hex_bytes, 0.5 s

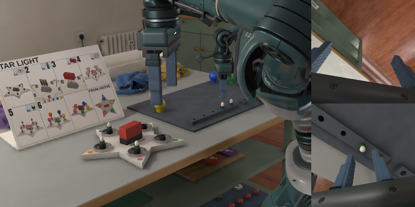R 225 481 1506, 0 100 0, 1 0 100, 32. L 5 233 777, 0 100 0, -26 0 -97, 110. Base. Camera 562, -2 32 95, 100 5 0

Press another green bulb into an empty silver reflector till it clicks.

8037EDA3E800800800B69800800800800800800000800800800
